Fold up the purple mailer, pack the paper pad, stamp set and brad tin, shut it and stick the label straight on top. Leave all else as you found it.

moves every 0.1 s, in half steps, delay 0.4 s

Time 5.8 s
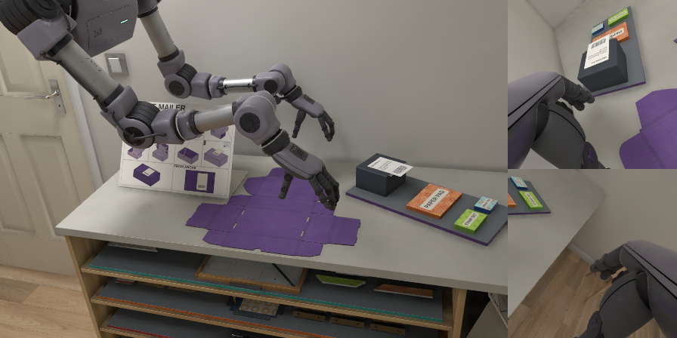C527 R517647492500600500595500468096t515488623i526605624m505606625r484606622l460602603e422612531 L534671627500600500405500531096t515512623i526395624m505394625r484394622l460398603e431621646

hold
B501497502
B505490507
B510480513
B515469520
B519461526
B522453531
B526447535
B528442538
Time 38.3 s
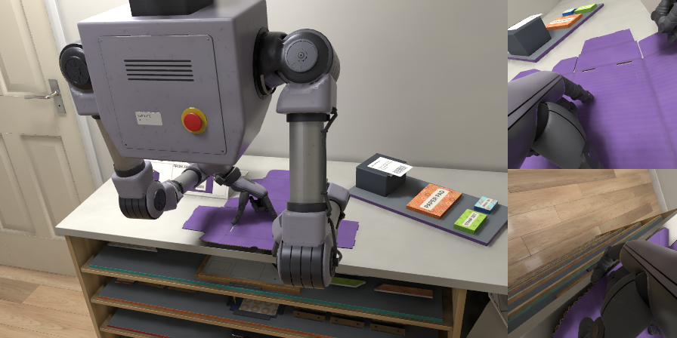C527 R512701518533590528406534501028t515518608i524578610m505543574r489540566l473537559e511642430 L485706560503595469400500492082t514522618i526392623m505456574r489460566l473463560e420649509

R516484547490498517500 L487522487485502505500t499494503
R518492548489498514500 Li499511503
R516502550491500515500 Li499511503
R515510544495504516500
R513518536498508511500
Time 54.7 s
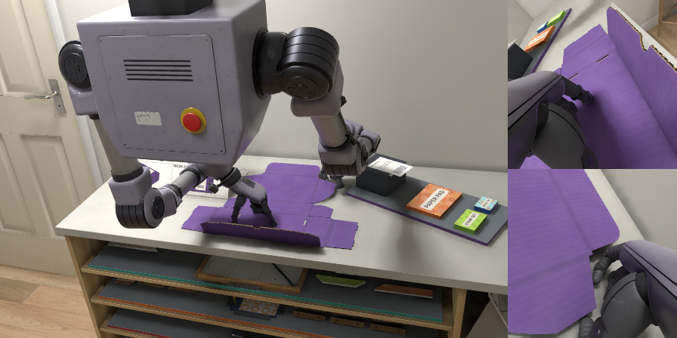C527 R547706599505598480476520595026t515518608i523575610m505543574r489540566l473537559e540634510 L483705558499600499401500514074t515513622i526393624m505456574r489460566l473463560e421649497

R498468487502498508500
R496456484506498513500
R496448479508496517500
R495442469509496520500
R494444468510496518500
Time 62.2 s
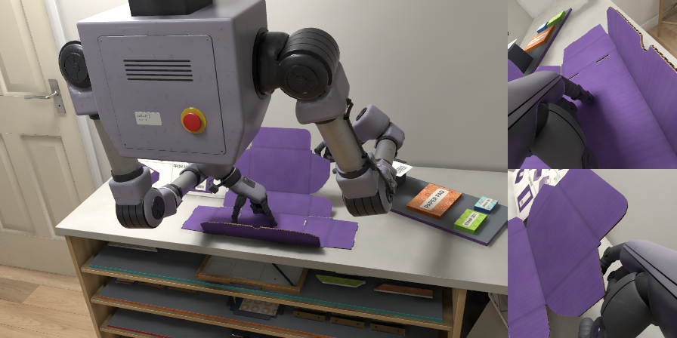C527 R542681581479598495458495591026t515518608i523575610m505543574r489540566l473537559e548642486 L483705558499600499401500514074t515513622i526393624m505456574r489460566l473463560e421649497

R500502500 L455478512498498499500
L413472527498490499500t502501501i500499500
L403482532497472498500t504504500i500501500
L421494527492452498500i500502501
L438502521490444497500t502502500
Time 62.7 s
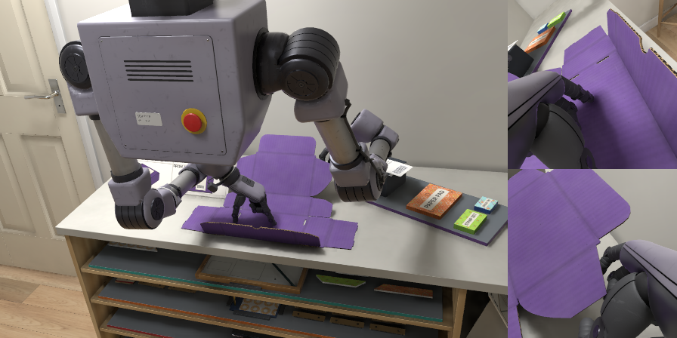C527 R545688589483598492465501594027t515518608i524575610m505543574r489540566l473537559e546640494 L480702559500600499401500514068t511508623i526393624m505456574r489460566l473463560e417650498

L441502520490442497500
L441502520490440497500
L441502520489440498500
R500502500 L442504518491440499500
L444506520492442498500
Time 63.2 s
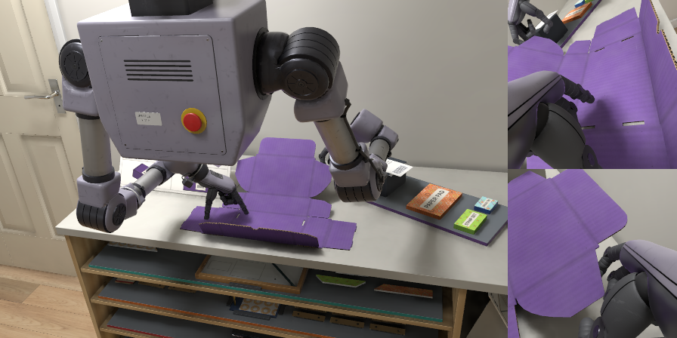C527 R544688589483598493465501594027t515518608i524575610m505543574r489540566l473537559e546640494 L459700566504600493403502474072t515512623i526395624m505456574r489460566l473463560e394648497

L447518517492446498500
L456528515494454499500
L473530509497472501500
L489526503500490500500
L500524500
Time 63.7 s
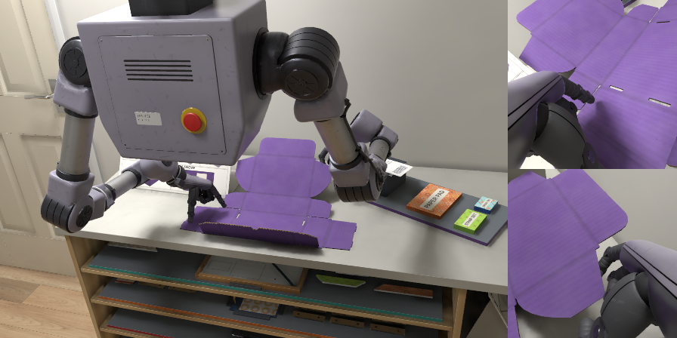C527 R544688589483598493465501594027t515518608i524575610m505543574r489540566l473537559e546640494 L444701570512599488430499429072t515512623i526395625m505456574r489460566l473463560e378643494

R499496495 L499528497
R491474469503492502500 Lt500497501
R484450441509484505500 L497528493
R478438425511480509500 Lt499494502
R478440421511478509500
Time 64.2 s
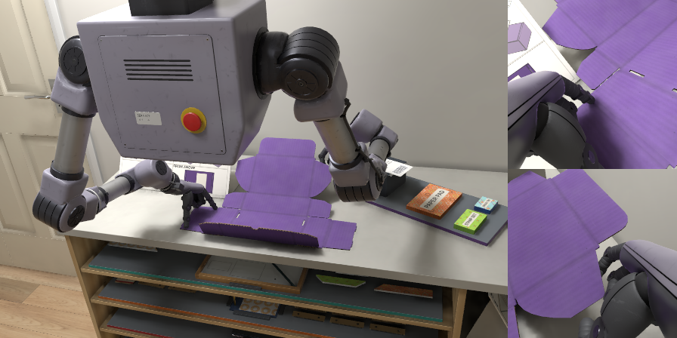C527 R544688589483598493465501594027t515518608i524575610m505543574r489540566l473537559e545640494 L441705572515598489440500420074t515516622i526396625m505456574r489460566l473463560e377642493

R476454424511472509500 Lt499493502i500497499
R475470429512468507500 Lt499492503
R476482436512464503500
R476490443514464497500i500499500 Lt499491503i500497499
R477494453513464494500i500499500 Lt499491503
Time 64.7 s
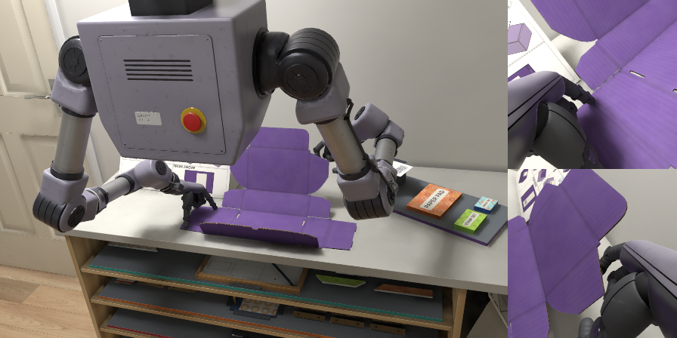C527 R539674572479598499450490586027t515518608i524576610m505543574r489540566l473537559e550643477 L441705572515598489439500420075t516516622i526396625m505456574r489460566l473463560e377642493

R477500453511462493500 L497528493t498490503i500497499
R478504463506462490500
R477506472503464488500i500501500 Lt498489503
R477508479500466484500 Li500497499
R474510477500466484500
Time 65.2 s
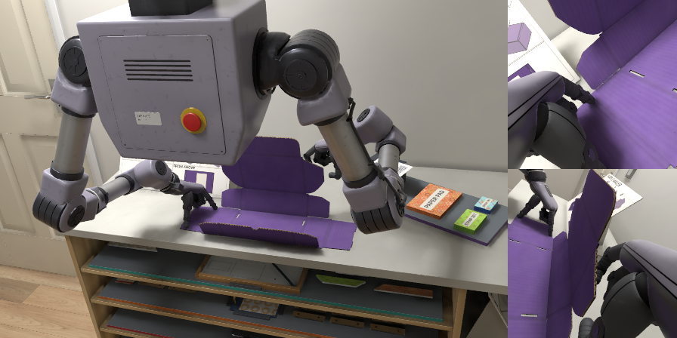C527 R532671559481598504425482563026t515518608i523574609m505543574r489540566l473537559e550643467 L441705572515598488439500420074t516515622i526396625m505456574r489460566l473463560e377642493

R470518477499466486500 Lt498488503
R465528474498466485500i500502501
R462544474494470482500 Lt498487504
R462558477493476481500
R470562480493482481500 Lt498486504
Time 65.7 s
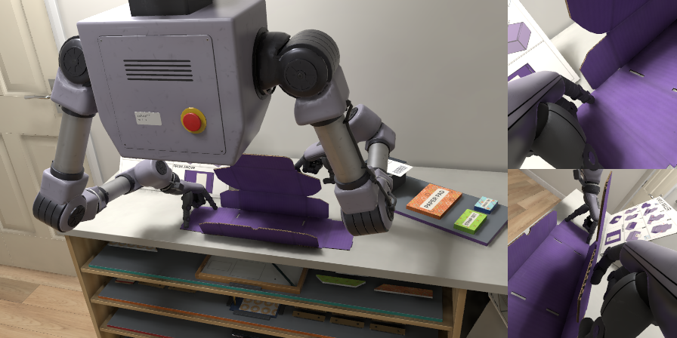C527 R526674552493600502407493535026t515518608i523574609m505543574r489540566l473537559e543646470 L441705572515598488439499420074t515515622i526395625m505456574r489460566l473463560e377642493

R480560479494488482500
R491550480496494488500
R494538482496498491500i500501501
R499522490 Lt498486504
R501504498i500501501 Li500499500
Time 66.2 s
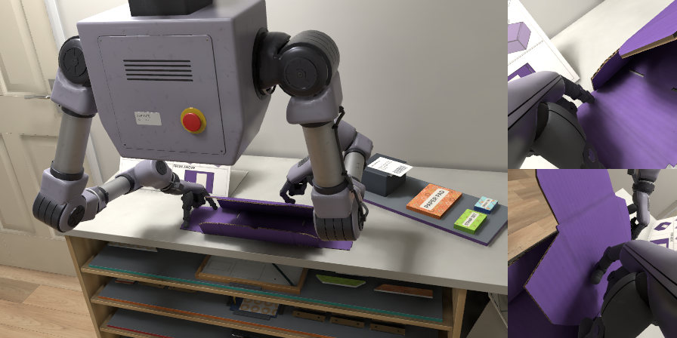C527 R518688546509600497402509516027t515518608i524576609m505543574r489540566l473537559e529649470 L441705572515598488439499420073t515513623i526394624m505456574r489460566l473463560e377642493

R512478514503500507500
R521452534505502515500
R533442550508504521500 Lt498486503
R541446560509508527500 Li500501500
R552458569510510530500
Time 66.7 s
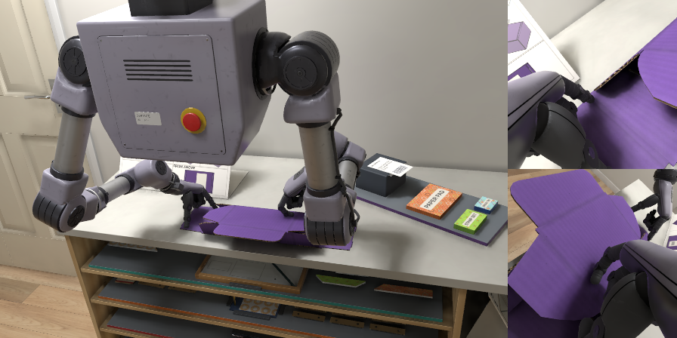C527 R518691545511599496402512514027t515518608i524576610m505543574r489540566l473537559e527649469 L441705572515598488439499420073t515513623i526394624m505456574r489460566l473463560e377642493

R560470574508512529500
R566486573508510529500 Lt498484504
R572498574510508530500i500499499 L499526495
R570516570508508526500 L499510495i500502501
R570524566506510520500 L501490494501502503500t498484504i500504501
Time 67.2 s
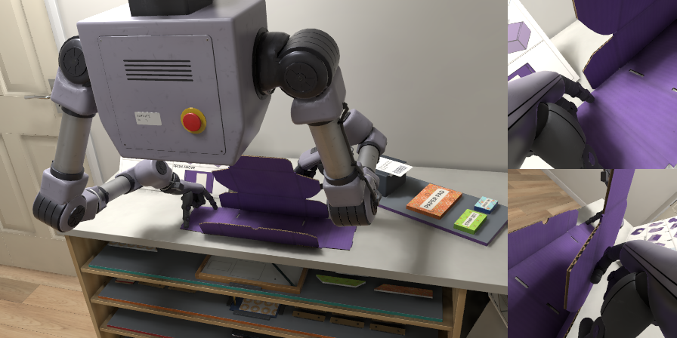C527 R528679561488599504403487521027t515518608i524577610m505543574r489540566l473537559e543645482 L441705572514598488440499420074t515514622i526394624m505456574r489460566l473463560e377642493

R576512530502512508500 L516474493503516502500i499507502
R582494489497512493500 L534468490507534500500i500504501
R572488450492512486500 L548480482507546500500t501508498i500498500
R550490430492514483500 L552494480508550502500t502513497
R518494417493514481500 L551500482508552502500t501512497
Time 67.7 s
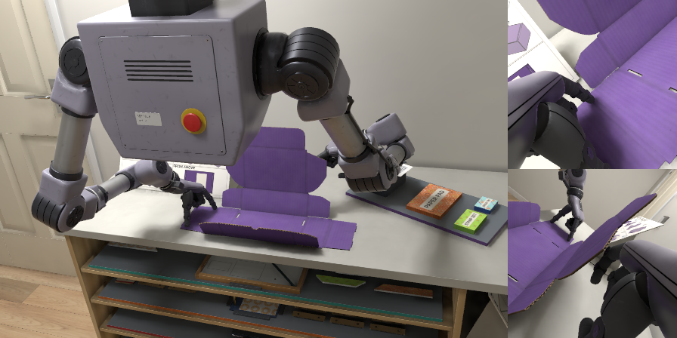C527 R545682578468594510410466528027t515518608i524576609m505543574r489540566l473537559e554635499 L442702571512599488436498423058t513500626i526398625m505456574r489460566l473463560e376642493

R492496409493514481500 L551502482508552502500t501506498i500499500
R477498407496512484500 L550502484508552502500t500503499
R471496405501510487500 L551502482508552502500
R464494410507508492500 L551502482508550502500t500501500
R456496410510506495500 L551504482508550502500
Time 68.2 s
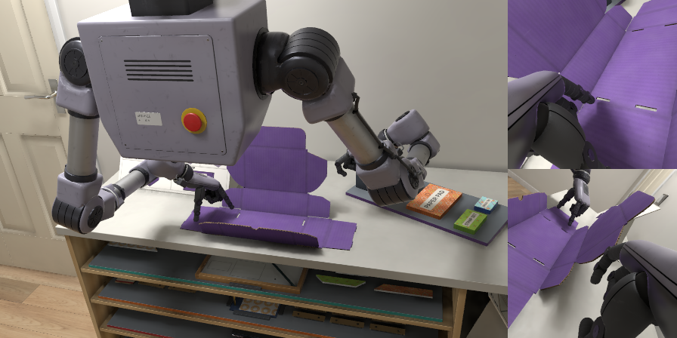C527 R556679560484598507410483541027t515517608i524576609m505543574r489540566l473537559e562637476 L454700567506599491409501458070t515511623i526396625m505456574r489460566l473463560e389647496

R455496412514506497500 L545516483506548501500
R458496418515506498500 L541526487506542501500
R471498447 L524528491503526502500
R490500482504500500500 L509524496
R499500502 L498520503
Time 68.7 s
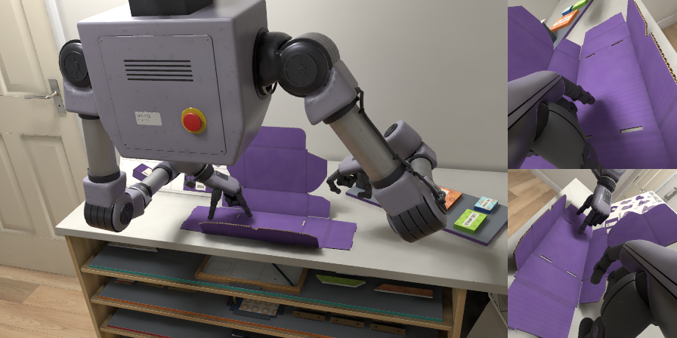C527 R547678536494599514413488547027t515518608i524576609m505543574r489540566l473537559e565632443 L468701563501600497400501504071t515513623i526396625m505456574r489460566l473463560e405650499

L497526501
hold
L496526500t499497501
R500500500
Lt498496501
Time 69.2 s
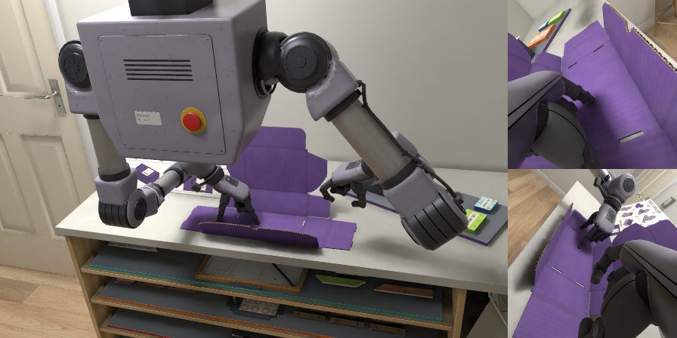C527 R543677529495598519413486548027t515518608i524576609m505543574r489540566l473537559e566626433 L471705562501600498401501516073t516514622i526396625m505456574r489460566l473463560e410650501

hold
Lt498495501
R485506486505494499500t500497501i500503501
R456516461512486496500t500493506i500506506 Lt497494502i500499500
R440526438518482494500t500490511i500508510 Li500498499
R446534423523484493500t500490513i501510513 Lt497493502
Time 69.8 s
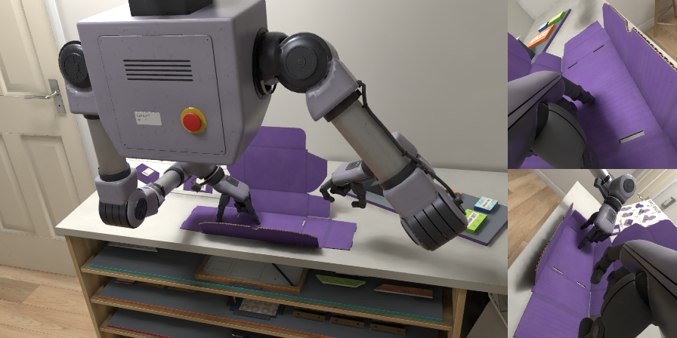C527 R543677529495598519413486548027t515518608i524576609m505543574r489540566l473537559e566627433 L471705562501600498401501516074t516515622i526396625m505456574r489460566l473463560e410650501

R463544430523488497500t500492509i501509509
R479558454518494501500 Lt497493502
R493568484511498502500 Lt497493502i500500501
R502568504505498503500t500499501
R509552527497498505500 Lt497493502
